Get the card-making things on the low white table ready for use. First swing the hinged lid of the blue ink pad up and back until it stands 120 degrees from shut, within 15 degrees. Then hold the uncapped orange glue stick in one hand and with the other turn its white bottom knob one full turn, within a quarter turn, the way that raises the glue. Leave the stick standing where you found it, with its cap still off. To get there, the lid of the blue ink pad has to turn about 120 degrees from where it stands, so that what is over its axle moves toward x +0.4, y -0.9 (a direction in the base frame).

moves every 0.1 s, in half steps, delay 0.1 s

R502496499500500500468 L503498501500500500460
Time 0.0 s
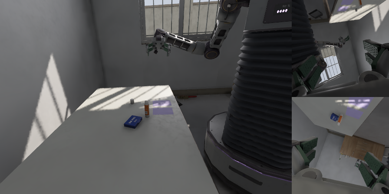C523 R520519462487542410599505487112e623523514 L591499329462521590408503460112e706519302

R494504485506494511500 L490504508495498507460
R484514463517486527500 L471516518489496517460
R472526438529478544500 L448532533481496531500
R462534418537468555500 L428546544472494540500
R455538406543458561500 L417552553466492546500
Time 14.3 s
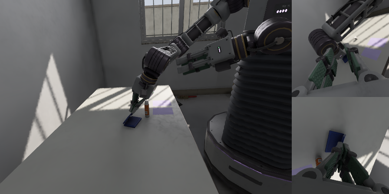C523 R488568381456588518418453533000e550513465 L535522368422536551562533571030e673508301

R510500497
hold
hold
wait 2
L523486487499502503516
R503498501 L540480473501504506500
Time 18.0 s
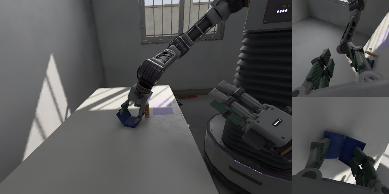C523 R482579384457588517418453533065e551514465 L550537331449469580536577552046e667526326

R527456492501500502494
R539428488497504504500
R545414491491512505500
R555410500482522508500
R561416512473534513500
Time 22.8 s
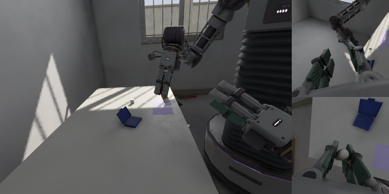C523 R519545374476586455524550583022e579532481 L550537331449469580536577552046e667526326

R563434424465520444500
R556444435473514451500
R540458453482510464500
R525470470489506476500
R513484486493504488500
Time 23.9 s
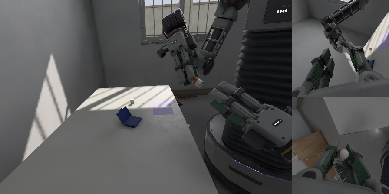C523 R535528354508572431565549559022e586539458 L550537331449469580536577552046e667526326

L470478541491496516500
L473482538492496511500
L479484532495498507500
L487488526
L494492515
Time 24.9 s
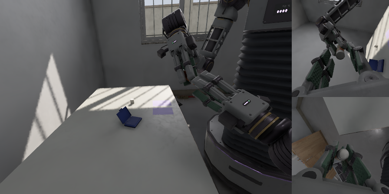C523 R535528354508572431565549559022e586539458 L541532342450470581525585547046e661525331

hold
hold
hold
L502496499503500496492
L502496499513508477500e500494491
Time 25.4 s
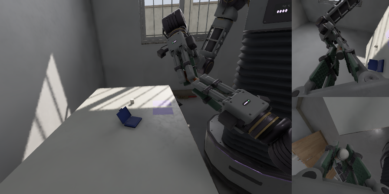C523 R535528354508572431565549559022e586539458 L541532343450470581525585547019e661525331

L502496499526516456500
L502498499534520442500e501490481
L502498499540522437500
L504496498541524434500
L502496499540526432500
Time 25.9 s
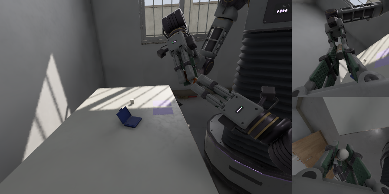C523 R535528354508572431565549559022e586539458 L541532342450469581566546559019e662524328

L502496499540524432500e499492485
L502496499540524432500
L502496499540524432500
L502496499540524432500
L502496499540524432500e499492487
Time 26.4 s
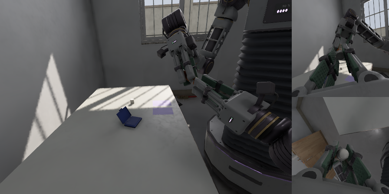C523 R535528354508572431565549559022e586539458 L541532343450470581586474543019e663523325

L502498499542524431500
L502498499542524431500
L502496499542524431500e498490488
L502496499542524431500
L502496499541526429500
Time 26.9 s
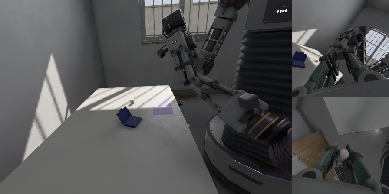C523 R535528354508572431565549559022e586539458 L541532343450469581555417502019e663521322

L502498499543526428500
L502498499543524428500e497492486
L502498499541524429500
L502496499541526429500
L502496499543526428500
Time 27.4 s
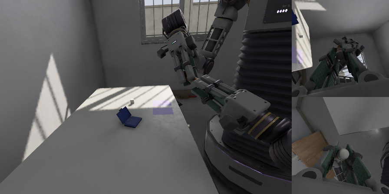C523 R535528354508572431565549558022e586539458 L541532343450470581489409459019e664519319

L502498499543526428500e496488489
Re491496505 L502498499542524431500
L502496499542524431500
L502496499543526428500
L502496499543526428500
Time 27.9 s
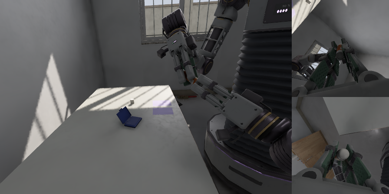C523 R535528354508572431565549559022e586539459 L541532343450469581430459442019e663517316

L502498499541524429500e495488487
L502498499542524431500
L502498499540524432500
L502496499539524435500
L502496499539522435500
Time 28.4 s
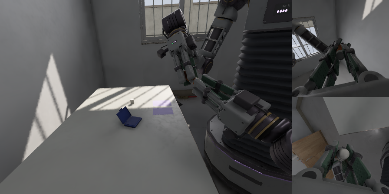C523 R535528354508572431565549559022e586539459 L541532343451470581414533460019e663514313

R503496501 L502496499539522435500
L502498499539522435500
L502498499539524435500
L502498499539524435500
L502496499536522437500e500508509
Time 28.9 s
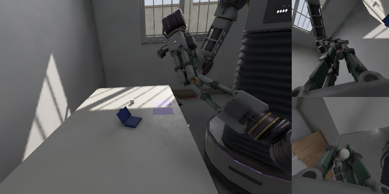C523 R535528354508572431565549559022e586539459 L541532343451469581448585500019e663514313

L502496499534520442500e501514515
L502498499527514458500
L502498499512506480500e499506510
hold
hold
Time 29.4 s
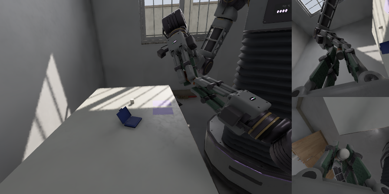C523 R535528354508572431565549558022e586539459 L541532342451470581484595526019e663516315

hold
L502496499500498500531
hold
hold
hold
hold
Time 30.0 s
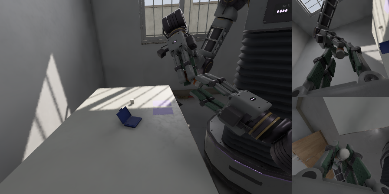C523 R535528354508572431565549559022e586539459 L541532342450470581484595526048e664516315

hold
L508500493
L517506477e502504504
R494504510505498509500 L529510454500500500540e508512507
R480518527510494522500 L542512436500500500540e513514507
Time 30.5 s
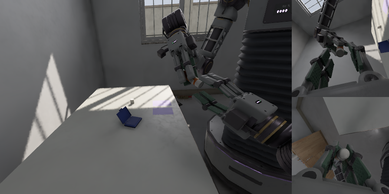C523 R535528354508572431564549559022e586539459 L544534339450470581484595525050e665517315

R465534544517488534500 L547510428500500500540e515510499
R450548562524484548500 L545502432501500502540
R440556574533482555500 L535498447501500502537
R437560580538478557500 L525496463
R435562581543476554500 L514496481
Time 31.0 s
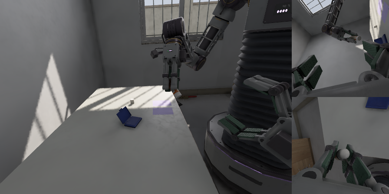C523 R522541369484584448533554577022e581535474 L554536322449470581483595526112e670519314

R433560582547476552500 L507496492
R433560582550476550500
R435560581555476545500
R447564570550480537500
R463568550540486526500
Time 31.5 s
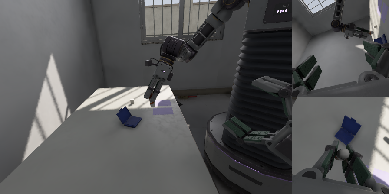C523 R504559390452585480494519598022e573524492 L555536320450469581483595526112e671519313

R480566527528490517500
R494554510516496509500
R501540502507498505500
R504526498e499504494
R503514501
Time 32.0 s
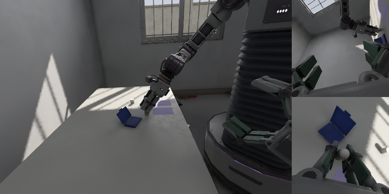C523 R500575395443582493486499599022e572523493 L555536320450469581483595526112e671519313

hold
hold
hold
R502496499500500500537
hold
hold
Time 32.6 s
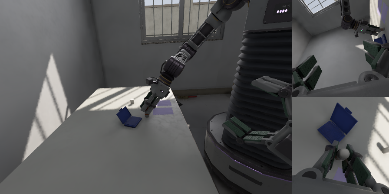C523 R500577395443582492486500599022e572523493 L555536320450469581483595526112e671519313

hold
hold
hold
R504494500
R517478502
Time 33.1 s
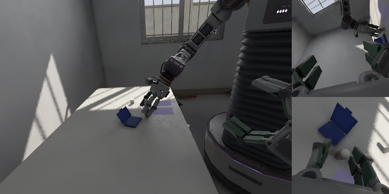C523 R500576395443582492486500599059e572523493 L555536320450469581483595526112e671519313

R530454504
R541426505
R549410505
R545404503
R538410502500500500521e487486505
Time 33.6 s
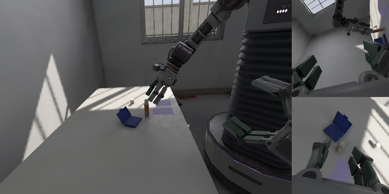C523 R508562397443581492486500599059e572521497 L555536320450469581483595526112e671519313

R527432503
R517456502
R510478501
R503490501
hold
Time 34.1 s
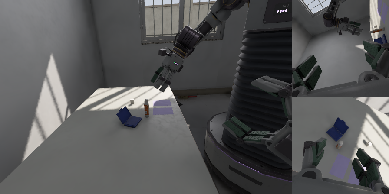C523 R515547397443582492486500599080e570518499 L555536320450469581483595526112e671519313

hold
hold
hold
hold
hold
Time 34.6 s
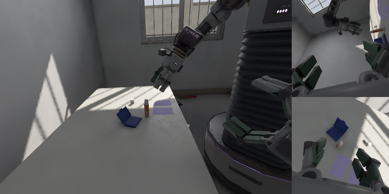C523 R514547397443582492486500599080e570518499 L555536320450469581483595526112e671519313

hold
hold
hold
hold
hold
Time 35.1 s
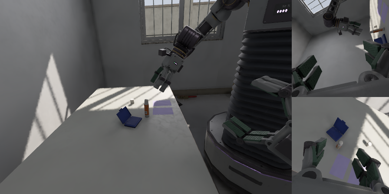C523 R514547397443582492486500599080e570518499 L555536320450469581483595526112e671519313

done
